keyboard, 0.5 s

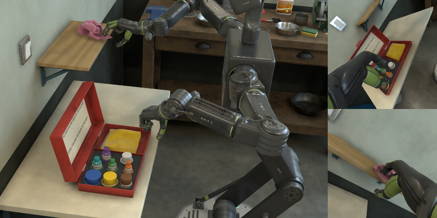R -189 814 1858, -67 74 10, -73 -68 11, 55, tips 15 12 124, 23 81 125, 6 81 125, -10 40 66, -21 39 60. L 6 911 1295, -7 100 6, 71 10 -70, 39, tips 15 -20 125, 23 -74 125, 6 -74 125, -10 -40 66, -22 -40 59. Base. Camera 1965, 3 53 85, 100 -5 0

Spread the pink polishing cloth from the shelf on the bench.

R> a5 r1 w5 q2 x14 thumb 0 7 0 index 0 -5 0 middle 0 -5 0 ring 0 0 -1
